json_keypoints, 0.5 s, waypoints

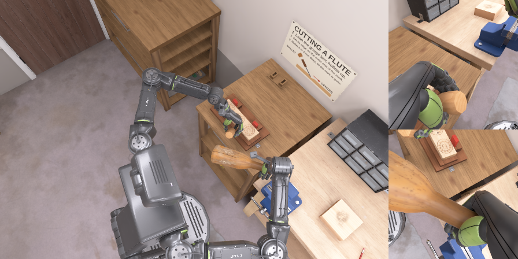R 478 -47 1072, -37 -22 -90, 65 63 -42, 0, tips 13 52 118, 20 40 121, 5 35 118, -11 44 118, -28 47 109. L 455 198 1022, -30 -45 -84, -92 37 14, 23, tips -16 -26 117, 21 -61 123, 5 -69 126, -10 -76 122, -26 -72 109. Base. Camera 107 -254 2278, 14 39 -91, 93 -37 -2
{"right": {"points": [522.2, -19.6, 1180.4, 471.6, -52.9, 1076.3, 484.7, -40.3, 1067.8], "thumb": [13.0, 52.1, 117.6], "index": [20.2, 40.0, 121.0], "middle": [5.3, 35.0, 117.6], "ring": [-10.8, 43.9, 118.2], "little": [-27.6, 47.3, 108.6]}, "left": {"points": [491.0, 251.1, 1122.7, 434.9, 205.6, 1024.5, 474.7, 189.7, 1018.6], "thumb": [-15.6, -26.5, 117.1], "index": [20.5, -60.9, 123.0], "middle": [4.7, -68.6, 125.6], "ring": [-9.5, -76.2, 122.0], "little": [-26.1, -71.9, 109.3]}, "base": [0.0, 0.0, 0.000]}

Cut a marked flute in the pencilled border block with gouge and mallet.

{"right": {"points": [524.0, -22.2, 1182.3, 471.8, -53.3, 1078.4, 484.7, -40.6, 1070.0], "thumb": [18.9, 78.1, 102.6], "index": [17.2, 19.2, 107.2], "middle": [4.7, 34.7, 117.8], "ring": [-11.3, 43.5, 118.5], "little": [-26.7, 47.3, 108.8]}, "left": {"points": [494.0, 239.8, 1136.9, 446.7, 194.7, 1035.1, 473.2, 183.4, 1032.0], "thumb": [3.6, -61.9, 107.1], "index": [20.0, -47.3, 117.3], "middle": [4.7, -57.0, 120.9], "ring": [-9.3, -71.1, 121.1], "little": [-26.6, -69.6, 109.3]}, "base": [0.1, 0.0, 0.000]}
